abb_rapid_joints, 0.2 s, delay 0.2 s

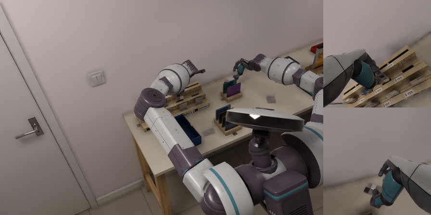R joints 108 57 -87 70 72 -36 64, 972 -477 85, 29 43 -85, 84 -54 2, 32, tips 24 22 137, 24 95 138, 9 54 92. L joints 136 11 -117 73 75 -62 68, 929 -48 163, 0 13 -99, -100 -1 0, 3, tips 21 -44 153, 30 -67 155, 6 -69 155. Torso joints 420. Base. Camera -408 534 1361, 70 -23 -67, -41 -91 -11
T_ROB_R: MoveAbsJ [108.2,56.6,-86.9,69.7,72.1,-36.1,64.1], vmax, fine, tool0;
T_ROB_R: g_MoveTo 32.2;
T_ROB_R: Set_thumb [24.2,21.8,137.1];
T_ROB_R: Set_index [23.7,94.7,138.4];
T_ROB_R: Set_middle [8.9,53.9,92.4];
T_ROB_L: MoveAbsJ [135.9,11.0,-117.0,72.6,75.4,-61.6,67.7], vmax, fine, tool0;
T_ROB_L: g_MoveTo 3.4;
T_ROB_L: Set_thumb [21.3,-43.8,152.9];
T_ROB_L: Set_index [30.1,-66.5,154.8];
T_ROB_L: Set_middle [6.0,-68.5,154.5];
Set_torso [419.6];
Set_base [0.0,0.0,0.0];

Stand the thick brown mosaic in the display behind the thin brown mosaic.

T_ROB_R: MoveAbsJ [106.0,52.7,-88.7,66.5,63.1,-38.4,73.4], vmax, fine, tool0;
T_ROB_R: Set_thumb [24.1,21.7,137.1];
T_ROB_R: Set_index [23.9,95.5,138.4];
T_ROB_R: Set_middle [8.9,54.0,92.1];
T_ROB_L: MoveAbsJ [135.6,10.9,-117.3,72.8,75.0,-61.2,67.8], vmax, fine, tool0;
T_ROB_L: g_MoveTo 0.0;
T_ROB_L: Set_thumb [22.4,-59.0,147.9];
T_ROB_L: Set_index [29.3,-54.8,150.0];
T_ROB_L: Set_middle [5.7,-63.9,152.2];
Set_base [0.1,-0.1,0.0];
